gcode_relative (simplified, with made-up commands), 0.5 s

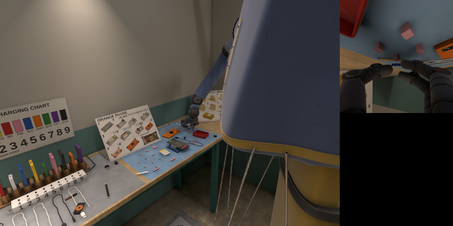R 473 -799 35, 30 -65 -69, 93 36 7, 14, tips 0 -20 158, 15 19 160, -15 15 159. Base. Camera 155 649 676, 30 -89 -33, -95 -30 -5

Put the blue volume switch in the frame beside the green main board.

G91 G1 X-0.5 Y0.1 Z0.8 A-1.4 B-0.7 C-0.2 S10.5
